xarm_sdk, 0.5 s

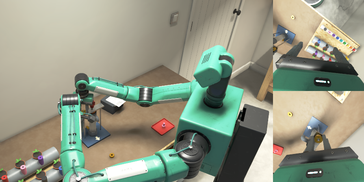R 717 -40 228, -1 0 -100, 95 32 -1, 28. L 584 242 350, 0 0 -100, 0 100 0, 110. Base. Camera 14 989 1346, 28 -74 -61, -91 -41 7
right.set_servo_cartesian([717.5, -39.9, 228.4, -179.6, 0.1, 108.7])
right.set_gripper_position(218)
left.set_servo_cartesian([584.4, 242.0, 350.4, -179.9, -0.1, -180.0])
left.set_gripper_position(850)
base.move(0.0, 0.0, 0.0)

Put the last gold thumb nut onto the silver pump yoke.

right.set_servo_cartesian([717.6, -40.0, 231.7, -179.6, 0.1, 108.7])
right.set_gripper_position(311)
left.set_servo_cartesian([584.5, 242.2, 350.3, -180.0, -0.1, -180.0])
base.move(0.0, 0.1, 0.0)
